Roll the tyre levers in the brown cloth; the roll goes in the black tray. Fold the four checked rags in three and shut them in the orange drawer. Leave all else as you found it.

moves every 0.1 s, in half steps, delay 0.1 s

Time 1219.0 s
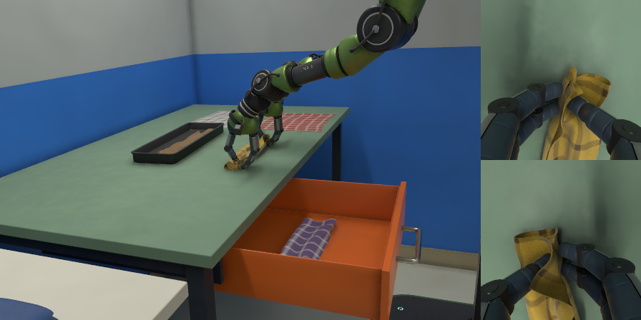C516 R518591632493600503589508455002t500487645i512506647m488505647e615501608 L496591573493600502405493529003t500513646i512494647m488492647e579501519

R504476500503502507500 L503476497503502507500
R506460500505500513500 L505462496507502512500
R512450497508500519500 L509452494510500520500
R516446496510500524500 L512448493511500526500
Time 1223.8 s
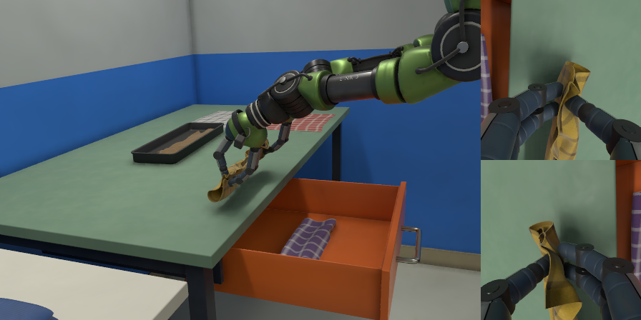C516 R515576554466593514582537457000t500489645i512505647m488504647e631506533 L491576496466593514411463527001t500512645i512495647m488493647e587506426

R598502460 L596502461502500504500
R598506460502500504500 L596506461502500504500
R596516461 L596516461
R593528462 L592528460
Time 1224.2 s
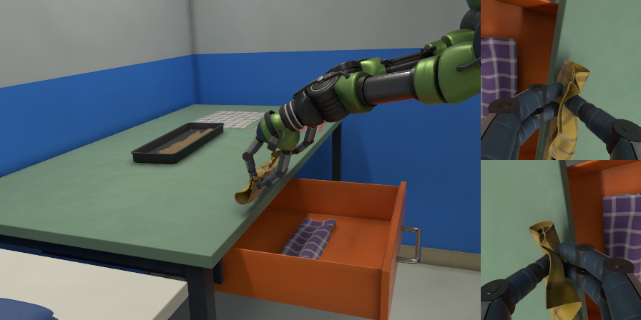C516 R530576548464592515581539457000t500489645i512505647m488504647e647504534 L507576489463592515412460527001t500512645i512495647m488493647e596504414

R585544465499498503500 L584544463501500502500
R580556467 L580556467
R576566469 L576564469
R574568470500500500500 L573568468
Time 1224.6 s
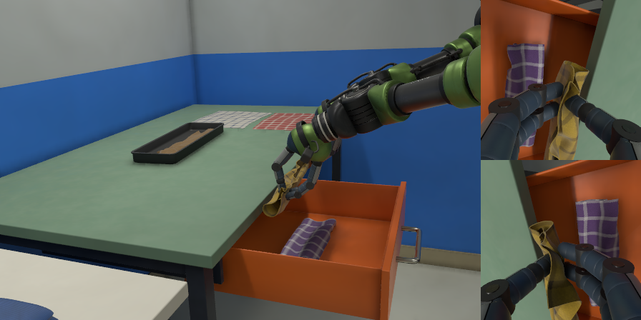C516 R545582542462591515581540458000t500489645i512505647m488504647e656501539 L521582483462591515413459526001t500512645i512495647m488493647e599501404

R570572471 L568572470
R563576474 L562576472
R548584480 L548586480
R531594487 L533594486
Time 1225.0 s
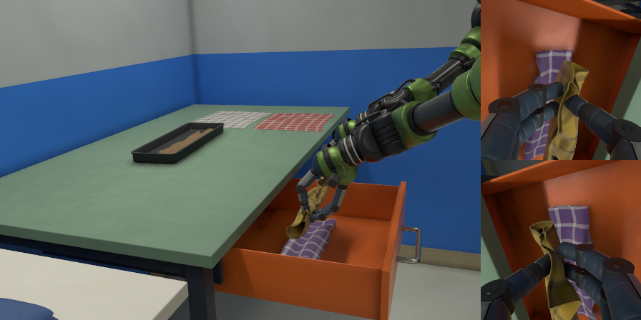C516 R556594537462591515581541458000t500489645i512505647m488504647e657500546 L533594479462591515413459526001t500512645i512495647m488493647e594500399

R519600492499500498500 L520600492
R515602494498500496500 L515600494498500496500
R519596492495500487500 L517596493495500487500
R524588490491500478500 L522586491491500478500
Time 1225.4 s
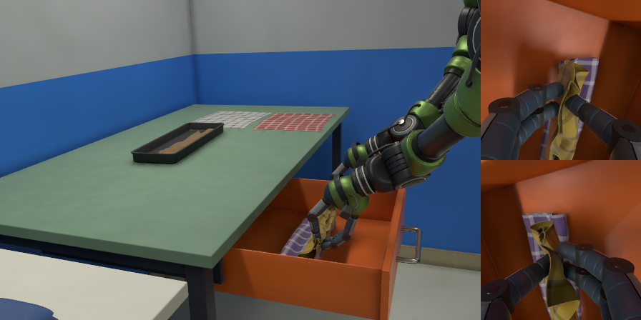C516 R561609535463591515581540458000t500489645i512505647m488504647e648502546 L537609477462591515413459526001t500512645i512495647m488493647e588503406

R526568489488500470500 L528568489488500470500
R526546489486500467500 L528546489486500467500
R522526491487500469500 L522528491486500467500
R517514493489500472500 L515516494489500472500
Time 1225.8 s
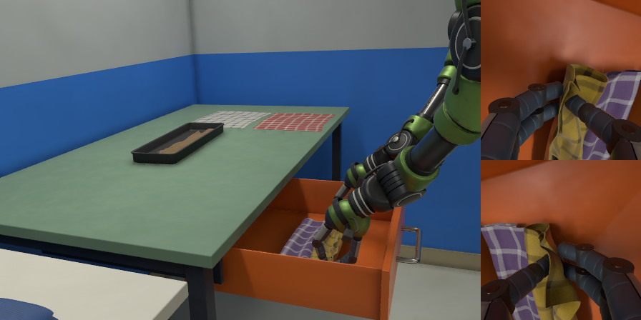C516 R565623533478597509586524455000t500489645i512505647m488504647e642505541 L542623475477597509407476529001t500512645i512495647m488493647e588505414

R509508496492500480500 L509508496492500480500
R505504496494500485500 L506504498494500485500
hold
L502500499
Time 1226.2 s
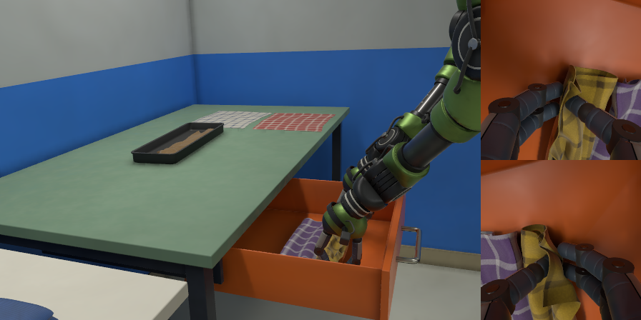C516 R567624533489599505588512454000t500489645i512505647m488504647e641505539 L544624474488599504405488529001t500512645i512495647m488493647e589505415

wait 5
L501500497
hold
hold
hold
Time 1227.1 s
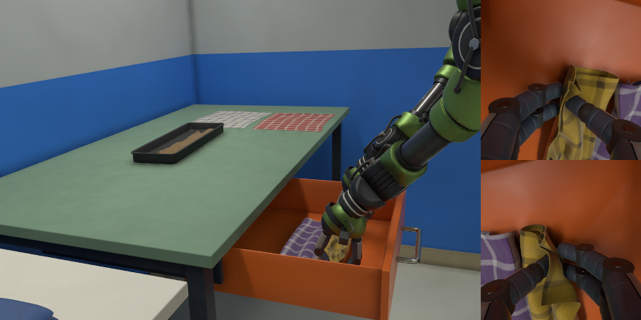C516 R567624532490599504588510454000t500489645i512505647m488504647e641505539 L544624474490599504405489529001t500512645i512495647m488493647e589505416

R502500499499500498500m500491495 L502500499499500498500t500486494
R506500500498500496500t500506497i500496497m500497497 L504500498498500496500t500491496i500506497m500505497
R510500498496500491500t500496499i500507499m500508499 L507500497496500491500t500502499i500494499m500494499
R514498497494500485500t500490501i500514500m500515500 L511498495495500487500t500509500i500486499m500487499
R517498493492500481500t500488502i500515501m500516501 L515496494492500481500t500511501i500485500m500487500
